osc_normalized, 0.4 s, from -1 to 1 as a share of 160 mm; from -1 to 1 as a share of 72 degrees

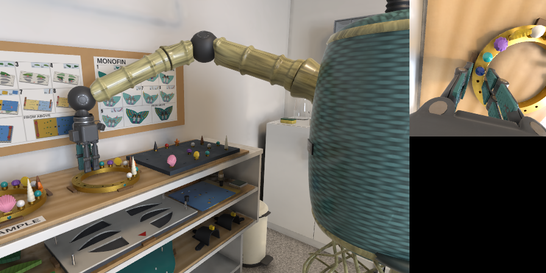R 907 -120 868, 0 0 -100, -87 49 0, 31. Base. Camera 332 661 1162, 19 -96 -21, -98 -20 0

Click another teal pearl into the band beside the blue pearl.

[-0.010, -0.007, 0.069, 0.000, 0.000, 0.000, 0.40, 0.000, 0.000, 0.000]
